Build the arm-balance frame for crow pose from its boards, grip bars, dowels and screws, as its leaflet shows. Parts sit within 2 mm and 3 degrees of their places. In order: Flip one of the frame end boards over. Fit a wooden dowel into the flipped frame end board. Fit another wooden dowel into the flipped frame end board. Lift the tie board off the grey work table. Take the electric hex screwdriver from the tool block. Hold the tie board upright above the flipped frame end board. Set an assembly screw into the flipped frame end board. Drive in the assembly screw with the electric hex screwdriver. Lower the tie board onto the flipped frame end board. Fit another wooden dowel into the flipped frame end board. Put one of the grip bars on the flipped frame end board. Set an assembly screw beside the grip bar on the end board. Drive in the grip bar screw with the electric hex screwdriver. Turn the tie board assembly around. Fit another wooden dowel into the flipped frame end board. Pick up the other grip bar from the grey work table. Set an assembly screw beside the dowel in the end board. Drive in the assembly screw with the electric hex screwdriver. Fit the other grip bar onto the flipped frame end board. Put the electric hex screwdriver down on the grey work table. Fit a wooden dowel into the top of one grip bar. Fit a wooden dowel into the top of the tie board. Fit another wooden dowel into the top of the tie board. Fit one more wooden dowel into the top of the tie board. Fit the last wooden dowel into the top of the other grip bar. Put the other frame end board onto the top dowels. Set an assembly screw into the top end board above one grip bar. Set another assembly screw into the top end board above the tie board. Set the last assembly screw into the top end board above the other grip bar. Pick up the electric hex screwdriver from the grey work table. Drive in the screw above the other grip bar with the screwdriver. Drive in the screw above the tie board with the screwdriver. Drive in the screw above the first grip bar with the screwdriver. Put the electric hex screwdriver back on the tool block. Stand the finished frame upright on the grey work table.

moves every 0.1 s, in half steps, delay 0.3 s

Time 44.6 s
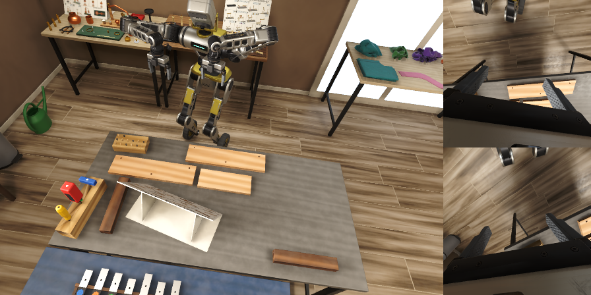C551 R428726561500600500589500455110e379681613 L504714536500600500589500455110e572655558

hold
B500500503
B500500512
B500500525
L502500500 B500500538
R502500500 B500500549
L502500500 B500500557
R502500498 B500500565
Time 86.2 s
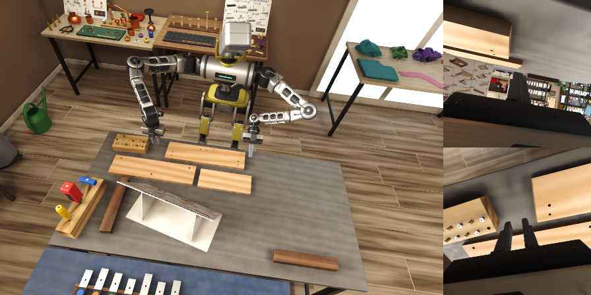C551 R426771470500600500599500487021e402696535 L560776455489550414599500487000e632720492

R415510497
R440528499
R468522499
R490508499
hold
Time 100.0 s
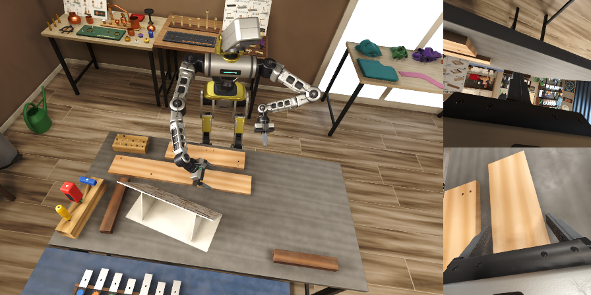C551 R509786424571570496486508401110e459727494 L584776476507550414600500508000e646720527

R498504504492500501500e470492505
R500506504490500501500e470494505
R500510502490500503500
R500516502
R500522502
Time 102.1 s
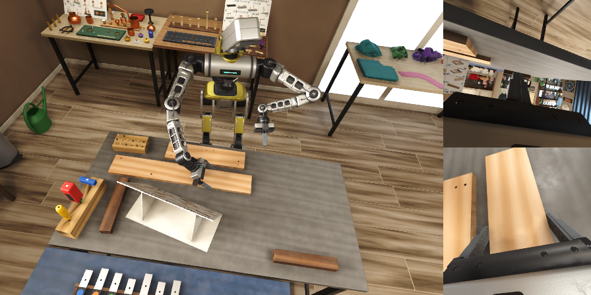C551 R509789425570571490486500401110e452727496 L584776476507550414600500508000e646720527

R500500500500500500490 L500500500500500500517
R500500500500500500490
hold
R500486500 L497480488505502506500
R500458500 L491442469514506519500
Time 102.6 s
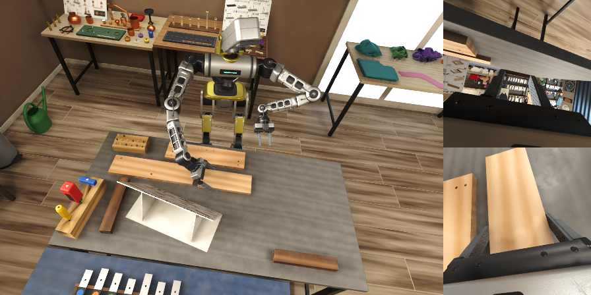C551 R509789425570571490486500401110e452727496 L584776476507550414600500508048e646720527

R503434506500498496500 L486414457519510528500
R503428516501496488500 L482404455519512530500e525434538
R509436531502490482500 L482404455521512530500
R516440547504486476500 L484402455521512530500
R521444558503484470500e458504520 L485404461521510530500
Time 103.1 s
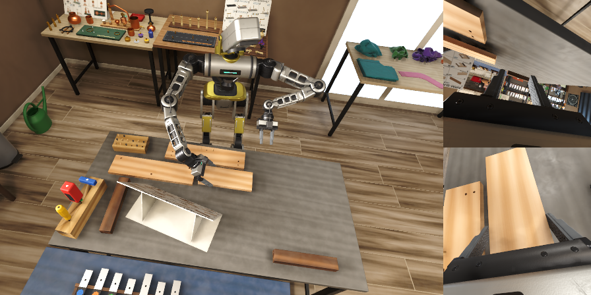C551 R509780426570571491487500401110e448723496 L581763469494559419599514503048e650712533

R520446565505482467500e462512521 L486406473521510528500
R520446567505480467500e468526525 L487406491524510526500
R520444567505480465500e474536524 L491408509526508524500
R518446567505480465500e478536526 L490410529528506520500
R518446567505480467500e484538525 L492414549530506517500
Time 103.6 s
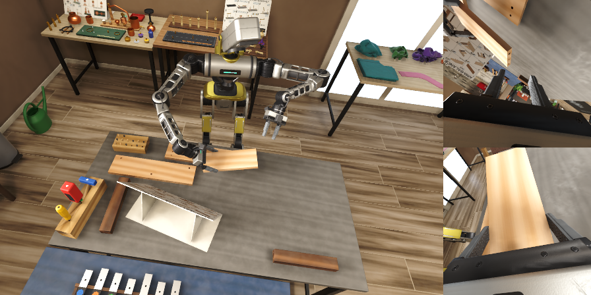C551 R514765440585552505502505400110e437722501 L577736459469568433592540499048e652699538

R520444567505480467500e492544525 L493414563531506515500
R518444567507480467500e498548524 L494418571531504515500
R516446567507482467500e502550524 L484422574531500515500
R516444567505482465500e508552523 L472428573529496515500
R516444567505480465500e512548521 L454436570527492516500
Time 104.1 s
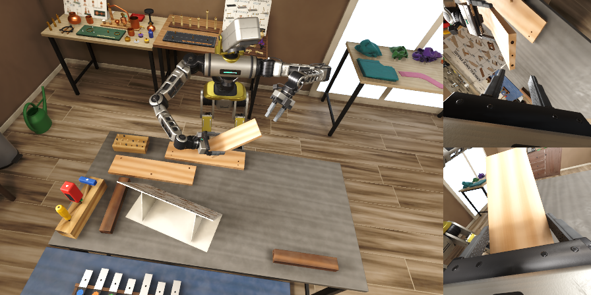C551 R519750458594524524523506403110e432732508 L575711470454576455584555506048e652692540

R516444565505480467500e520548518 L438442568525488516500
R510458549506484475500e518540517 L433460558521488514500
R504480524503492486500 L435482540515490511500
L454498520509492507500
L479500508
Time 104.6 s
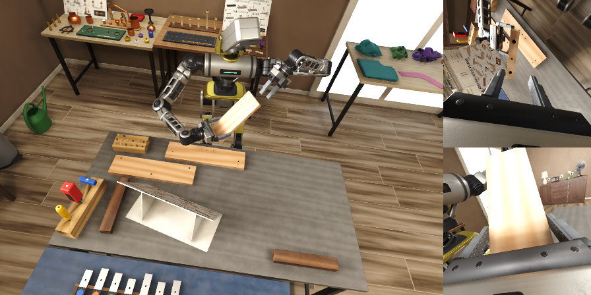C551 R523735476591495541541500409110e434745514 L564693489444578471574563526048e650685539

R502498500 L496500502500500502500
hold
R500498500
R500498500502500498500
hold
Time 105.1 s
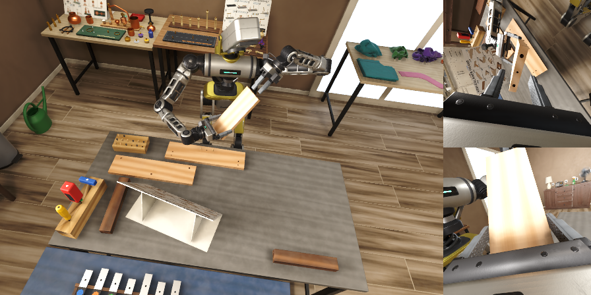C551 R523734478590492543543499410110e436747515 L556692493442577472569564533048e647680536

hold
L488518495
L473538490
L462550483
L458554482e486496473
L456556480e481494470
L458554480e481494470
